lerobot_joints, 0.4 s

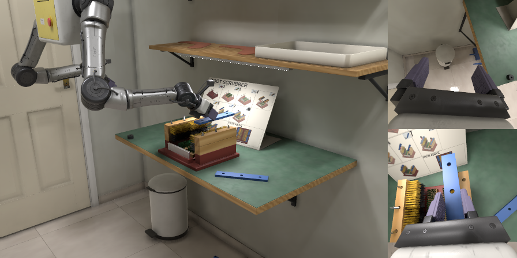R joints -26 26 28 103 59 -42 147, 357 -525 199, 78 4 -62, 5 -100 0, 35. L joints -33 13 10 126 -143 48 -28, 318 288 205, 72 -26 -65, -35 -94 0, 92. Torso joints 608. Base. Camera -617 -1698 638, 57 76 -31, 79 -61 -3
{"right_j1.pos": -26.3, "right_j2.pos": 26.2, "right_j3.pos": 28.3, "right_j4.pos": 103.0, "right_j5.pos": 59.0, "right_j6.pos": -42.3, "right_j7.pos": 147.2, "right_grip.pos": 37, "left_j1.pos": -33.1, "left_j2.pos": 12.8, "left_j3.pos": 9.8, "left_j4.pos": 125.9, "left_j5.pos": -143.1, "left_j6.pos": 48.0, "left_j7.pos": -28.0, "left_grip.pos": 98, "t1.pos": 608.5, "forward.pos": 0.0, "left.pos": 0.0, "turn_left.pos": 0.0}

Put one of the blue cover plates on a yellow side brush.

{"right_j1.pos": -29.3, "right_j2.pos": 27.3, "right_j3.pos": 31.0, "right_j4.pos": 100.4, "right_j5.pos": 63.5, "right_j6.pos": -39.8, "right_j7.pos": 144.6, "right_grip.pos": 25, "left_j1.pos": -33.1, "left_j2.pos": 12.8, "left_j3.pos": 9.8, "left_j4.pos": 125.9, "left_j5.pos": -143.2, "left_j6.pos": 48.0, "left_j7.pos": -28.0, "left_grip.pos": 98, "t1.pos": 608.4, "forward.pos": 0.0, "left.pos": -0.1, "turn_left.pos": 0.0}
